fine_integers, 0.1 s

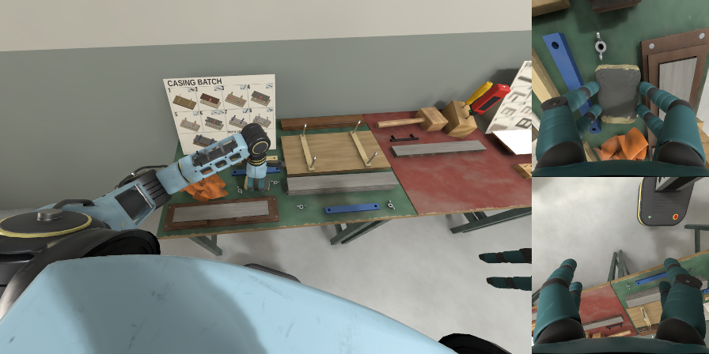R 245 -402 306, 0 0 -100, 0 100 0, 112, tips 19 -66 131, 19 66 131, -19 66 131, -19 -66 131. L 437 140 56, -2 0 -100, -99 -17 2, 50, tips 19 31 131, 19 -36 131, -19 -35 131, -19 31 131. Base. Head 16 58. Camera 119 18 633, 51 15 -85, 27 -96 0
24519,-40218,30607,0,-31401,8,11170,1858,-6587,13115,1857,6572,13120,-1857,6571,13121,-1857,-6573,13120,43655,14021,5597,23976,-20161,-201,5006,1854,3072,13094,1857,-3554,13067,-1857,-3488,13106,-1857,3134,13143,0,0,0,2783,10129

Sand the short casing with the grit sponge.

24511,-40260,30580,0,-31409,17,11170,1858,-6583,13117,1857,6567,13123,-1857,6567,13123,-1857,-6567,13123,44768,14963,3416,23664,-20541,-41,4628,1858,2925,13077,1857,-3295,13056,-1857,-3198,13062,-1857,2849,13079,-1,0,0,2789,10129
